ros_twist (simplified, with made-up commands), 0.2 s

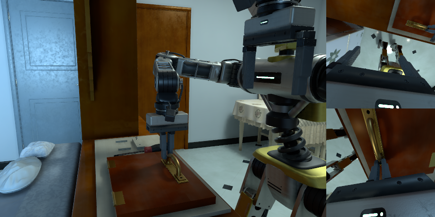R 420 -23 53, 0 0 -100, 100 0 0, 8. L 310 234 270, 0 0 -100, 0 -100 0, 110. Base. Camera 619 563 298, -30 -94 -17, -95 30 0

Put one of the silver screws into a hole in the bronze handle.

right_twist: {linear: {x: 0.000, y: 0.000, z: -0.006}, angular: {x: 0.00, y: 0.00, z: 0.00}}
right_gripper: {position: 0.000}
left_twist: {linear: {x: 0.000, y: 0.000, z: 0.000}, angular: {x: 0.00, y: 0.00, z: 0.00}}
left_gripper: {position: 0.110}
cmd_vel: {linear: {x: 0.000, y: 0.000}, angular: {z: 0.00}}
